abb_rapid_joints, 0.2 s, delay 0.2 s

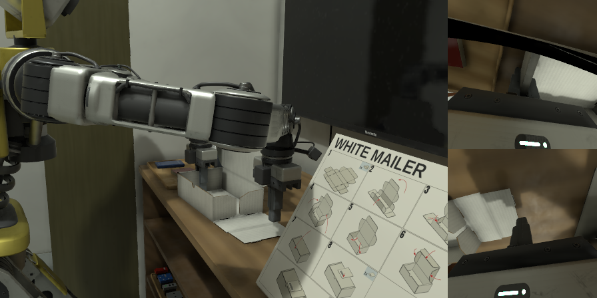R joints 81 48 -92 93 84 -82 48, 475 -236 60, 0 1 -100, -3 -100 -1, 0. L joints 83 30 -103 84 86 -73 54, 490 137 16, 0 0 -100, -3 -100 0, 9. Torso joints 351. Base. Camera -70 -965 414, 49 85 -22, 87 -50 1
T_ROB_R: MoveAbsJ [81.3,47.5,-91.9,93.0,83.9,-81.9,47.6], vmax, fine, tool0;
T_ROB_R: g_MoveTo 0.0;
T_ROB_L: MoveAbsJ [83.3,29.7,-102.8,83.8,85.6,-73.1,53.5], vmax, fine, tool0;
T_ROB_L: g_MoveTo 9.2;
Set_torso [350.6];
Set_base [0.0,0.0,0.0];

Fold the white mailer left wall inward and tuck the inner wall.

T_ROB_R: MoveAbsJ [76.6,46.5,-93.1,90.9,80.7,-77.3,47.7], vmax, fine, tool0;
T_ROB_L: MoveAbsJ [83.2,29.5,-102.9,83.5,85.8,-73.2,53.4], vmax, fine, tool0;
T_ROB_L: g_MoveTo 7.1;
